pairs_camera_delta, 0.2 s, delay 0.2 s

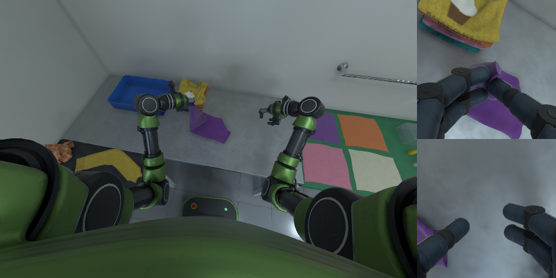R 306 -107 760, -9 18 98, 88 48 -1, 32, tips 0 -25 146, 12 24 146, -12 24 147. L -103 -176 706, 22 -18 96, 95 -19 -26, 0, tips 0 10 146, 12 -6 147, -12 -5 146. Base. Head 5 62. Camera 784, 0 -47 -88

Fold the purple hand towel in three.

R: position x=+0 y=+0 z=+0 thumb thumb_x=+0 thumb_y=-1 thumb_z=-1 index index_x=+0 index_y=+1 index_z=+0 middle middle_x=+0 middle_y=+0 middle_z=+0 | L: position x=-32 y=+14 z=+31 rotation rx=-3.0 ry=-0.9 rz=+0.2 thumb thumb_x=+0 thumb_y=-20 thumb_z=-10 index index_x=+0 index_y=+16 index_z=-8 middle middle_x=+0 middle_y=+13 middle_z=-6 | base forward=+0 left=+0 turn_left=+0.0
